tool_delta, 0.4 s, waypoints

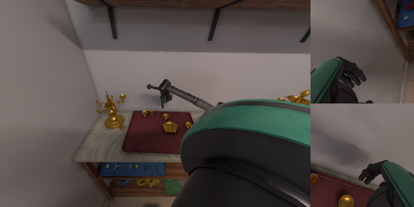R 74 455 646, 0 100 -2, 29 2 96, 60, tips 15 9 124, 24 85 126, 6 85 126, -10 41 66, -21 39 59. L -345 617 -73, -1 100 -5, 68 -4 -73, 39, tips 15 -20 124, 21 -74 125, 4 -74 126, -12 -75 122, -28 -76 109. Base. Head -46 34. Camera 603, 1 57 82, 100 -2 0

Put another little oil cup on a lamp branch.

R455499586498501484501t500500500i500500500m500500500r500500499l500500499 L500501499500500500500t500500500i500500500m500500500r500500500l500500500 B500500500
